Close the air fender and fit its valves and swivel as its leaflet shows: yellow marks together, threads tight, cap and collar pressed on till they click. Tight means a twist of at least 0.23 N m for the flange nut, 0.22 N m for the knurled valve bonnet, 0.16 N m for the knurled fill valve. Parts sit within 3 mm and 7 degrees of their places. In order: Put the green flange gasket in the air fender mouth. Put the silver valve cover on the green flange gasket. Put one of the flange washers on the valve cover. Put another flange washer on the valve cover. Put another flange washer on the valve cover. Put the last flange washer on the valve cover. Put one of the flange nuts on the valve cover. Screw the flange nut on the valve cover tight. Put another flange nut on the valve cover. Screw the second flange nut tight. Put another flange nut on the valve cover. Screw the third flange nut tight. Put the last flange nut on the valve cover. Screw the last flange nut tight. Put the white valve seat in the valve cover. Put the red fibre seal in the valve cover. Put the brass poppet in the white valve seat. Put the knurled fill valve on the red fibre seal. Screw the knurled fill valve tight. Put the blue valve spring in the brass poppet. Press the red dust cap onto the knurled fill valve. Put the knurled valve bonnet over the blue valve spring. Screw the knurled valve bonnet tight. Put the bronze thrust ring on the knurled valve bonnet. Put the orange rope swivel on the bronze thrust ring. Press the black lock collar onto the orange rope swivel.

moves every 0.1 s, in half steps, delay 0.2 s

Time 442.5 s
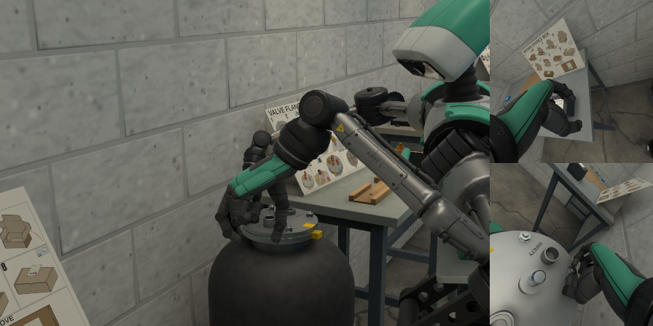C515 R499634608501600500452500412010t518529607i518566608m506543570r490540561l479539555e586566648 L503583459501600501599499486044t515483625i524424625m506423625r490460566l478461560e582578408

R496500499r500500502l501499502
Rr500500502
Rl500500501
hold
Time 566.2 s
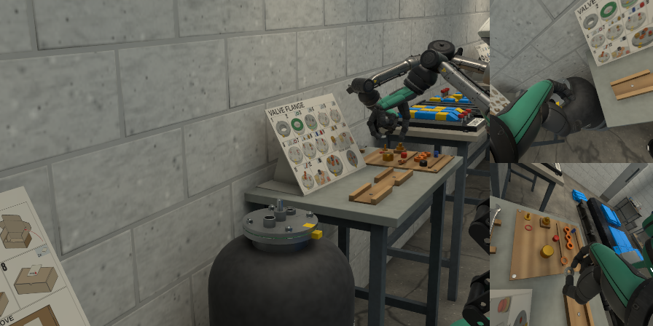C515 R617613760500600500592500540008t518530607i518562608m506545563r490542556l478542551e669544776 L593583629501600500596499472044t515483625i524424625m506423625r490460566l478461560e663578567

B507560506
B507562506
B507564506
B508565507
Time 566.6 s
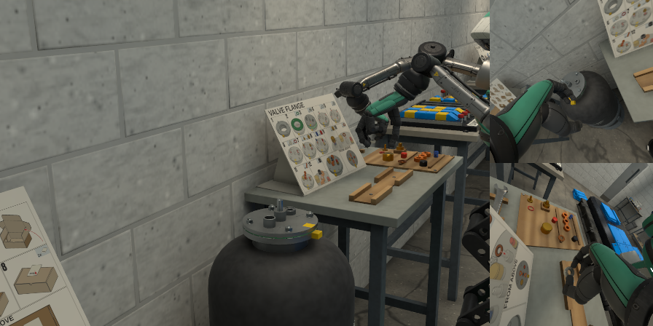C515 R604613738500600500591500541008t518530607i518562608m506545563r490542556l478542551e655544755 L581583608501600500596499474044t515483625i524424625m506423625r490460566l478461560e653578546

B508566507
B508567507
B507568507
B508569508
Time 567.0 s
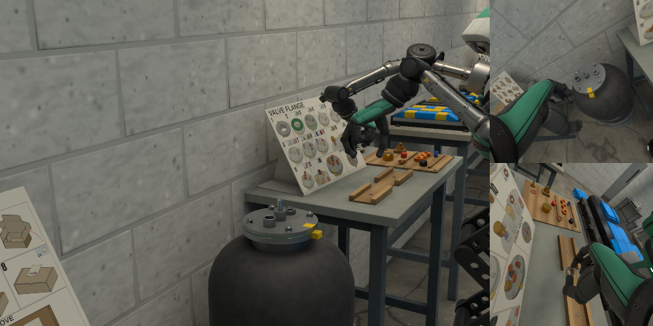C515 R588613713500600500590500543008t518530607i518562608m506545563r490542556l478542551e639544731 L568583582501600501597499475044t515483625i524424625m506423625r490460566l478461560e641578522

B508569508
B508569507
B507568507
B507567507
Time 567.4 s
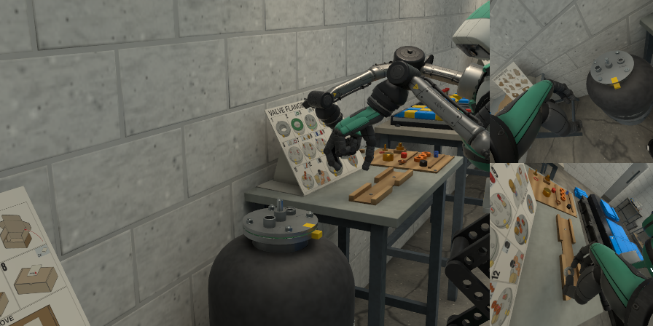C515 R572612686500600500589500545008t518530607i518562608m506545563r490542556l478542551e622544705 L555583555501600501597499478044t515483625i524424625m506423625r490460566l478461560e629578497

B508566507
B508564507
B507562507
B506560506
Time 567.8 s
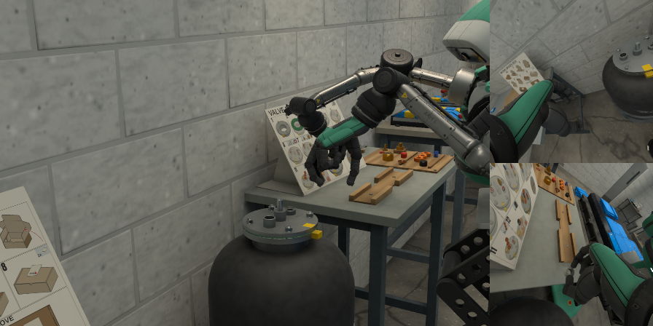C515 R557612660500600500588500547008t518530607i518562608m506545563r490542556l478542551e607544680 L542583528501600501598499479044t515483625i524424625m506423625r490460566l478461560e617578471

B507558506
B507555506
B506553506
B505550505
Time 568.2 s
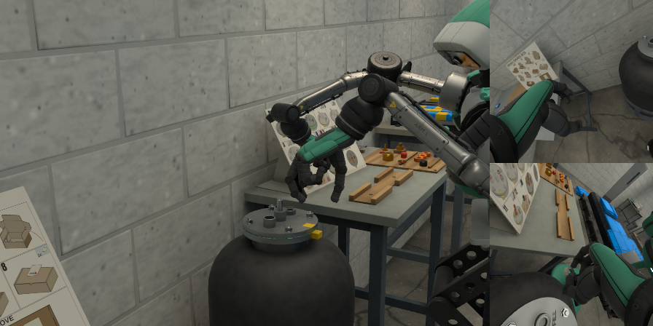C515 R543613635500600500587500548008t518530607i518562608m506545563r490542556l478542551e593544657 L531583503501600501598499481044t515483625i524424625m506423625r490460566l478461560e608578448

B505546505
B505542504
B505538504
B504534503
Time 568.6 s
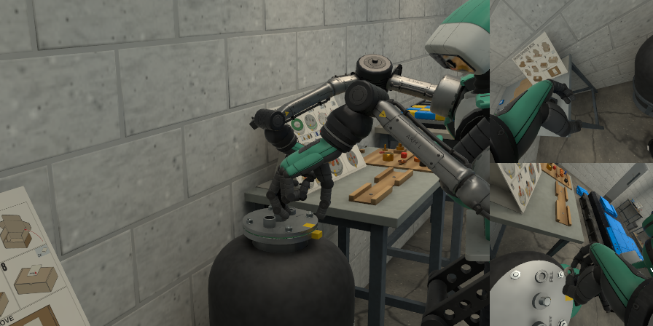C515 R533613615500600500587500550008t518530607i518562608m506545563r490542556l478542551e582544637 L523583483502600501599499483044t515483625i524424625m506423625r490460566l478461560e600578429

B503530503
B503526503
B503522503
B502517502
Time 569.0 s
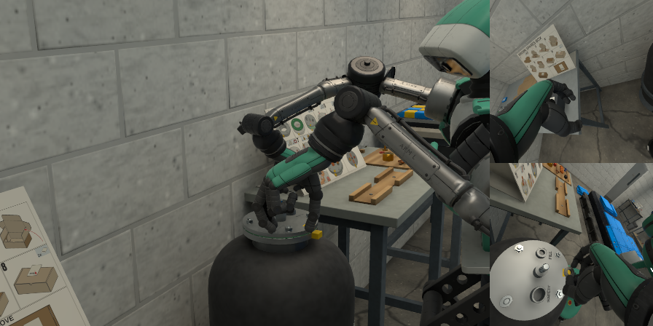C515 R525613601500600500586500551008t518530607i518562608m506545563r490542556l478542551e575544623 L517583469502600501599499484044t515483625i524424625m506423625r490460566l478461560e595578415

B501512501
B501508501
hold
hold
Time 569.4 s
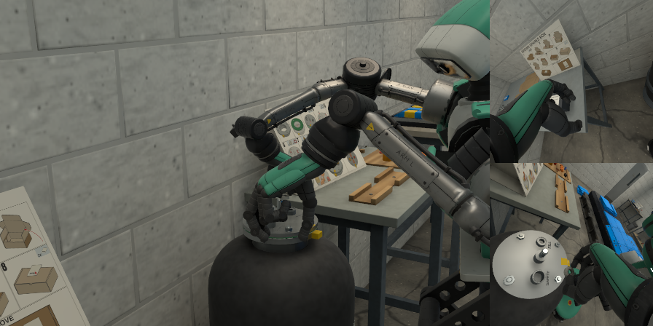C515 R522613593500600500586500551008t518530607i518562608m506545563r490542556l478542551e571544616 L514584461502600501599499484044t515483625i524424625m506423625r490460566l478461560e592578408

hold
hold
hold
hold
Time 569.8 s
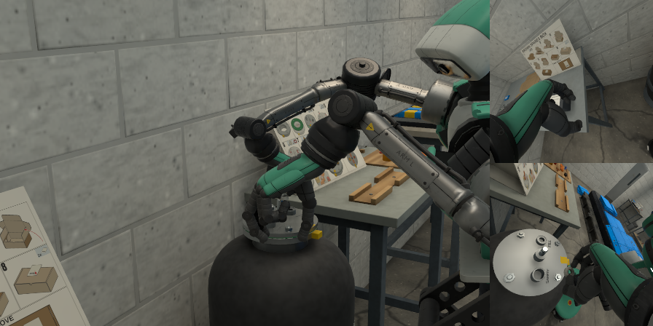C515 R521613593500600500586500551008t518530607i518562608m506545563r490542556l478542551e570544615 L514583460501600501599499485044t515483625i524424625m506423625r490460566l478461560e592578407

R485502513
R468506526
R458520535
R458536535
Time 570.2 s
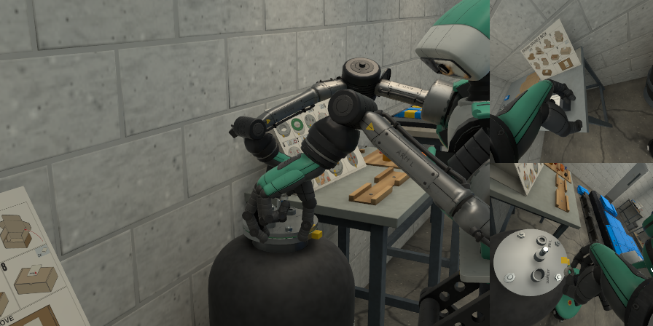C515 R520613594500600500586500551008t518530607i518562608m506545563r490542556l478542551e570545615 L514583460501600501599499485044t515483625i524424625m506423625r490460566l478461560e592578407

R473550521
R490552508
R500540500
R500524500
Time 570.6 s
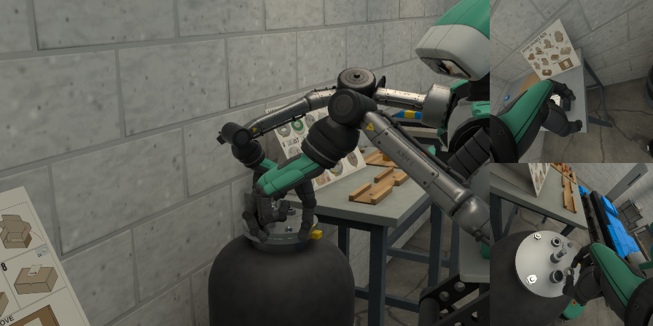C515 R513619600500600500586500551008t518530607i518562608m506545563r490542556l478542551e567551611 L514583460501600501599499485044t515483625i524424625m506423625r490460566l478461560e592578408

R500512500
R500508500
hold
R500502500
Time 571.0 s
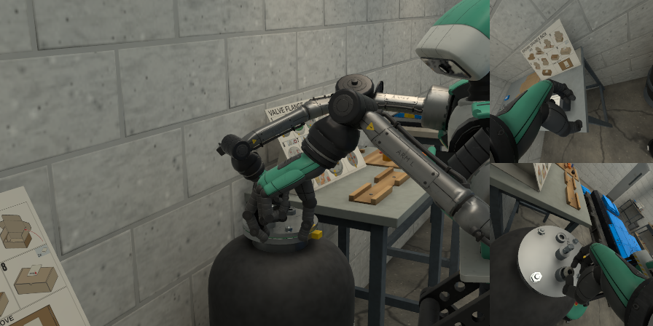C515 R513626600500600500586500551008t518530607i518562608m506545563r490542556l478542551e566554611 L514583460501600501599499485044t515483625i524424625m506423625r490460566l478461560e592578408

hold
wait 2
R500504500
R500510502
R500512502
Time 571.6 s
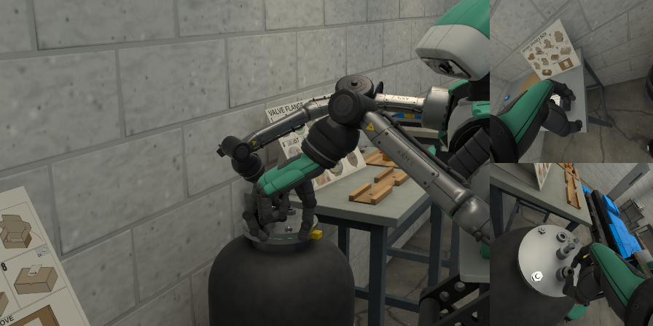C515 R513626600500600500586500551008t518530607i518562608m506545563r490542556l478542551e566555611 L514583460501600501599499485044t515483625i524424625m506423625r490460566l478461560e592578408

R500510500
hold
hold
hold
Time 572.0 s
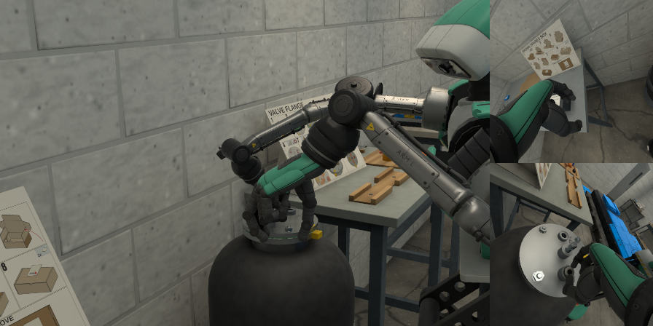C515 R512628600500600500586500551008t518530607i518562608m506545563r490542556l478542551e566556610 L514583460501600501599499485044t515483625i524424625m506423625r490460566l478461560e592578408

hold
hold
hold
hold
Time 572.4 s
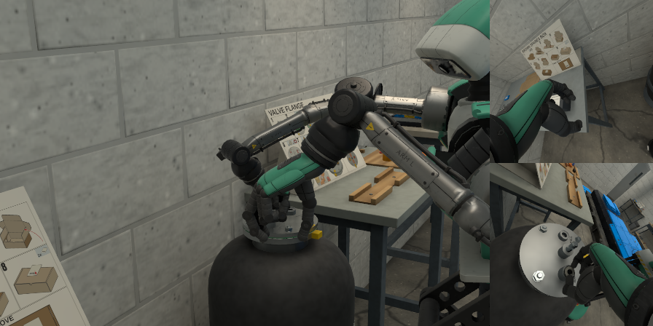C515 R512629600500600500586500551008t518530607i518562608m506545563r490542556l478542551e566556610 L514583460501600501599499485044t515483625i524424625m506423625r490460566l478461560e592578408

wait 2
Rt499504498i501494498r500501500
Rt500501499i501498499
R500498498t500499500i500501500r500499500
Rt500498500i500502500r500499500
Rt500497500i499503500
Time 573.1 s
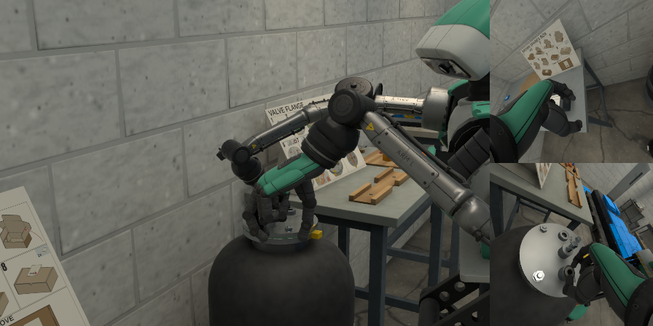C515 R512629600500600500586500551008t518530607i518562608m506545563r490543556l478542551e566556610 L514583460501600501599499485044t515483625i524424625m506423625r490460566l478461560e592578408

Rt499495500i499506500m500499504r500499502l500499501
Rt499497500m500500506r500499506l501498505
Rm500500506r500499505l500499503
Rm500500506l501498505
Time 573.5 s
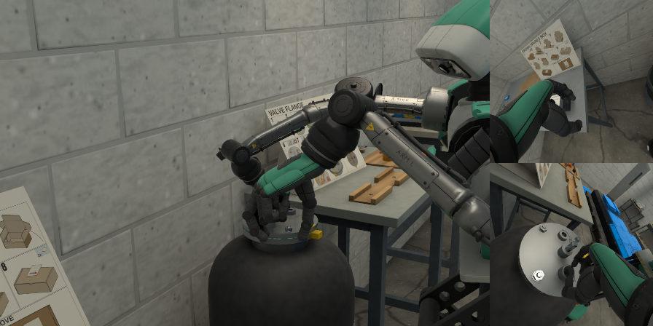C515 R512629600500600500586500551015t517526607i517567608m506544565r490541557l478541552e566556610 L514583460501600501599499485044t515483625i524424625m506423625r490460566l478461560e592578408

Ri500500499m500499505r500500502l500499504
R502496500m500499504
R502486500r500500502l500500502
R500470500r500500502l501500502
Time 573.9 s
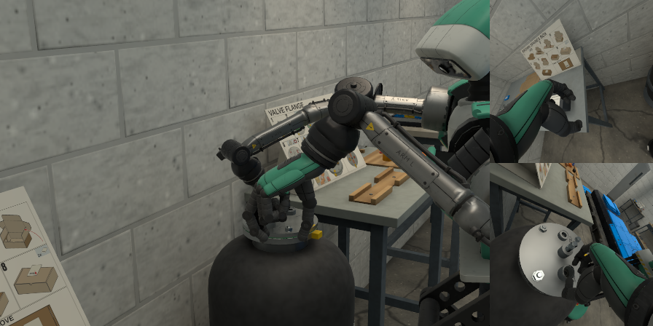C515 R512628600500600500586500551016t517525607i517568608m506544572r490540562l478539558e566556610 L514583460501600501599499485044t515483625i524424625m506423625r490460566l478461560e592578408

R500446500m500500501
R502430500500496500500r500500502
R508436500500474500500
R513456496500446500500
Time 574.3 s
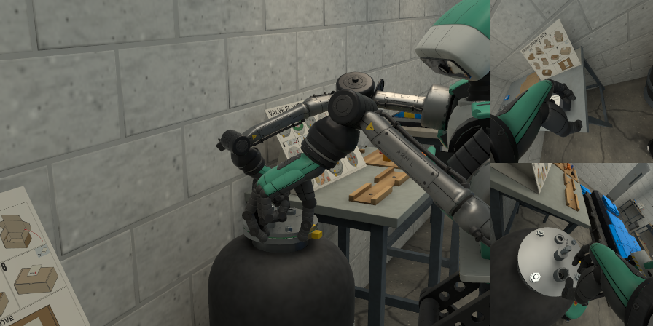C515 R512621600500600500586500551016t517525607i517568607m506543574r490540564l479539560e567553611 L514583460501600501599499485044t515483625i524424625m506423625r490460566l478461560e592578408

R519478496500424500500e525450529
R522492494500416500500e532452533
R522498494500412500500
R522500494500412500500
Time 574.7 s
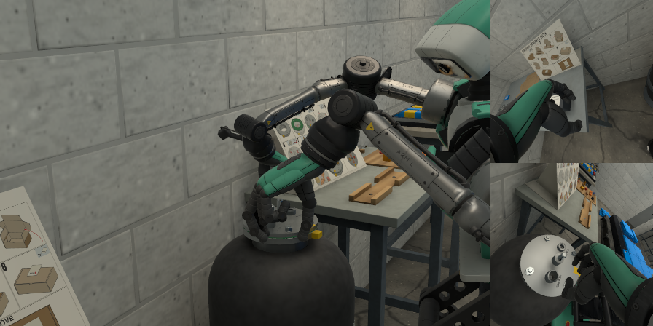C515 R515613599499600500558501582016t517525607i517568607m506543574r491540565l479539560e571543616 L514583460501600501599499485044t515483625i524424625m506423625r490460566l478461560e592578407

R522496494500412500500
R524498494500412500500
R522500494500416500500
R519500496500424500500
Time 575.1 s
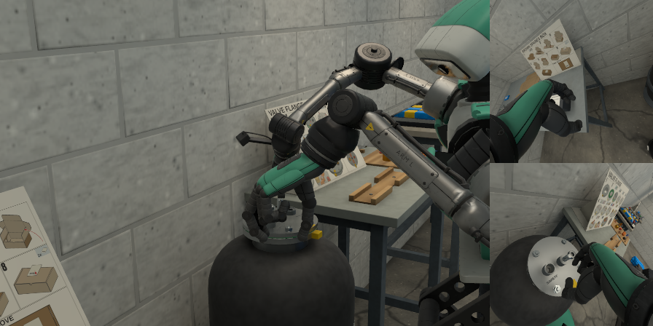C515 R520613598499600500498500600016t517525607i517568607m506543574r491540565l479539560e579536624 L514583460501600501599499485044t515483625i524424625m506423625r490460566l478461560e592578408

R515500497500438500500e544488537
R511500498498454500500
R507500497498476500500
hold
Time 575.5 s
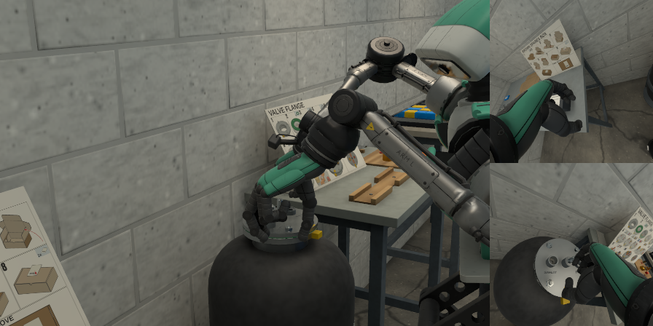C515 R523613597499600500449500586016t517525607i517568607m506543574r491540565l479539560e589533633 L514583460501600501599499485044t515483625i524424625m506423625r490460566l478461560e592578408

hold
hold
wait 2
B500498499
B499493497
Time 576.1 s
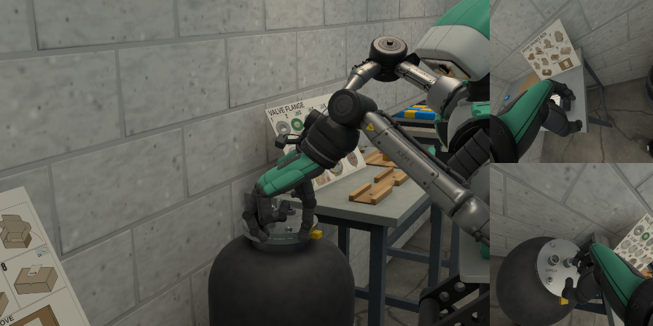C515 R524613596500600499444501583016t517525607i517568607m506543574r491540565l479539560e591533635 L514583460501600501599499485044t515483625i524424625m506423625r490460566l478461560e592578408

B499487495
B499482493
B498477492
B497471490
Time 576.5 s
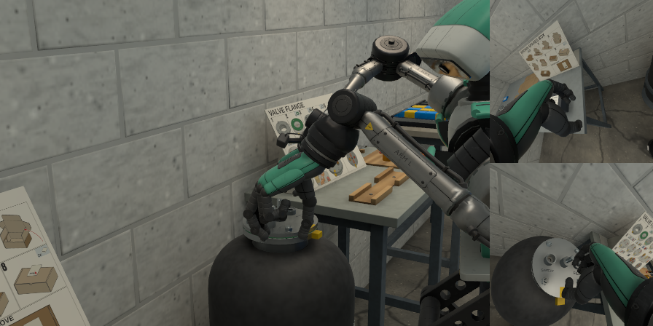C515 R526613600500600499445500583016t517525607i517568607m506543574r491540565l479539560e593533638 L514584464501600501599499484044t515483625i524424625m506423625r490460566l478461560e592578410

B497466488
B497462485
R501500504 B496458484
B496453482
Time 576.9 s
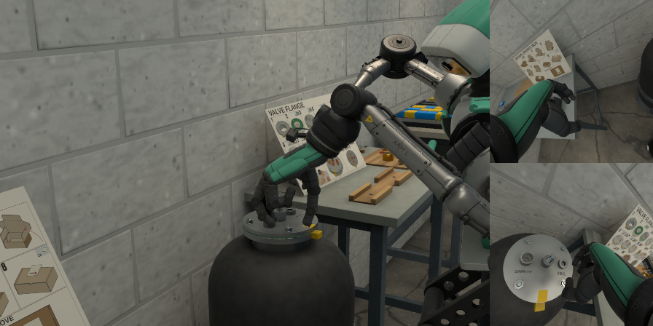C515 R533613615500600499447501585016t517525607i517568607m506543574r491540565l479539560e601533649 L518583479501600501598499480044t515483625i524424625m506423625r490460566l478461560e593578422

B495449481
B495446480
B494443479
B494440477
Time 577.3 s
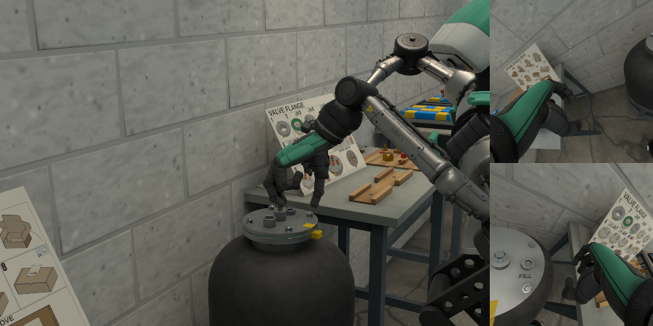C515 R546613638500600499452501588016t517525607i517568607m506543574r491540565l479539560e615533668 L523583503502600501597499475044t515483625i524424625m506423625r490460566l478461560e596578441

B494438476
B494436476
B493434476
B493433475
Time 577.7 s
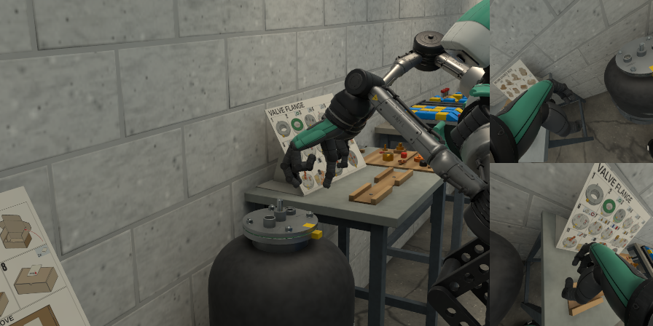C515 R564613666500600499458501591016t517525607i517568607m506543574r491540565l479539560e634533690 L533583533502600500595499469044t515483625i524424625m506423625r490460566l478461560e601578465

B493432474
B493432474
B493432475
B494433475
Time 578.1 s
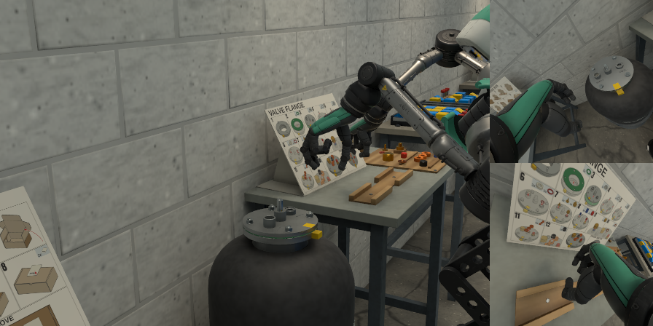C515 R587613695499600499465501594016t517525607i517568607m506543574r491540565l479539560e658533714 L545583565502600500593499462044t515483625i524424625m506423625r490460566l478461560e608578492

B494434475
B494436476
B494438477
B494441478
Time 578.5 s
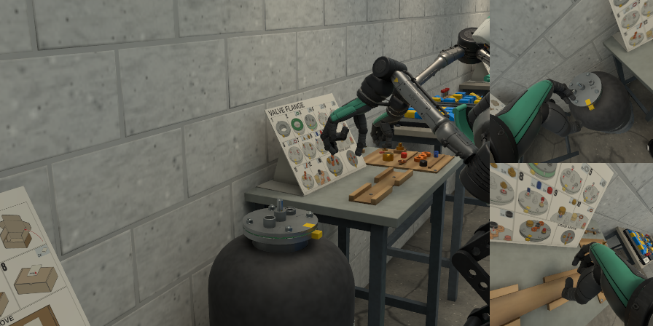C515 R611613723499600499472501596016t517525607i517568607m506543574r491540565l479539560e684533737 L560583596502600500590499456044t515483625i524424625m506423625r490460566l478461560e618578519

B494444478
B495446480
B495450481
B496454483
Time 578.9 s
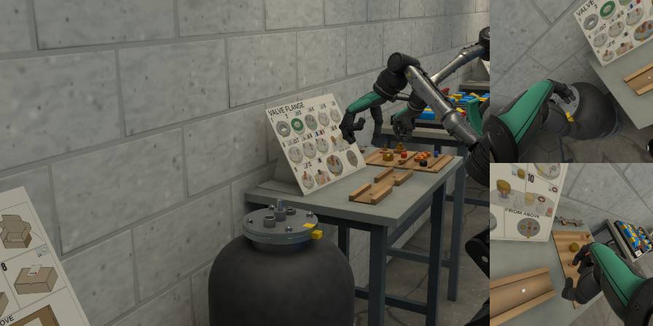C515 R634613746499600499478501597016t517525607i517568607m506543574r491540565l479539560e708533755 L575583622501600500587499450044t515483625i524424625m506423625r490460566l478461560e628578542

B496458484
B497462486
B497467487
B498472490
